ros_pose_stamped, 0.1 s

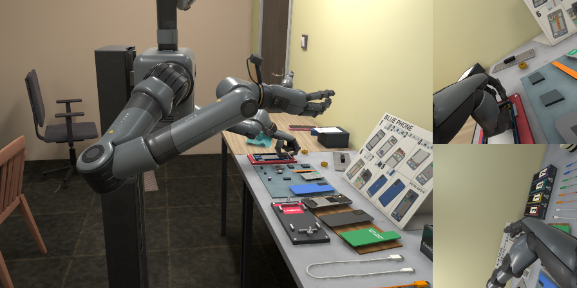R 433 -251 432, 61 77 17, 76 -51 -42, 96, tips 17 -13 122, 29 106 123, 6 107 125, -18 107 121. L 528 350 19, 17 -3 -98, -95 -26 -16, 6, tips 17 -31 107, 25 -62 109, 6 -44 74, -13 -41 66. Base. Camera 160 -1278 610, 3 95 -31, 100 -3 1
right_pose: {position: {x: 0.4327, y: -0.2514, z: 0.4321}, orientation: {x: -0.626, y: -0.148, z: -0.601, w: 0.475}}
right_gripper: {position: 0.0960}
right_thumb: {thumb_x: 0.0168, thumb_y: -0.0127, thumb_z: 0.1219}
right_index: {index_x: 0.0291, index_y: 0.1060, index_z: 0.1235}
right_middle: {middle_x: 0.0056, middle_y: 0.1070, middle_z: 0.1246}
right_ring: {ring_x: -0.0180, ring_y: 0.1068, ring_z: 0.1211}
left_pose: {position: {x: 0.5278, y: 0.3498, z: 0.0189}, orientation: {x: -0.791, y: 0.606, z: -0.076, w: 0.043}}
left_gripper: {position: 0.0056}
left_thumb: {thumb_x: 0.0170, thumb_y: -0.0308, thumb_z: 0.1073}
left_index: {index_x: 0.0253, index_y: -0.0620, index_z: 0.1090}
left_middle: {middle_x: 0.0056, middle_y: -0.0437, middle_z: 0.0744}
left_ring: {ring_x: -0.0131, ring_y: -0.0405, ring_z: 0.0662}
base: {forward: 0.0000, left: 0.0000, turn_left: 0.000}

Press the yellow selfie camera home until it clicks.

right_pose: {position: {x: 0.4325, y: -0.2515, z: 0.4321}, orientation: {x: -0.626, y: -0.148, z: -0.601, w: 0.475}}
left_pose: {position: {x: 0.5278, y: 0.3498, z: 0.0194}, orientation: {x: -0.791, y: 0.606, z: -0.076, w: 0.043}}
left_gripper: {position: 0.0057}
left_thumb: {thumb_x: 0.0171, thumb_y: -0.0309, thumb_z: 0.1073}
left_index: {index_x: 0.0248, index_y: -0.0624, index_z: 0.1090}
left_middle: {middle_x: 0.0056, middle_y: -0.0438, middle_z: 0.0746}
left_ring: {ring_x: -0.0131, ring_y: -0.0404, ring_z: 0.0667}
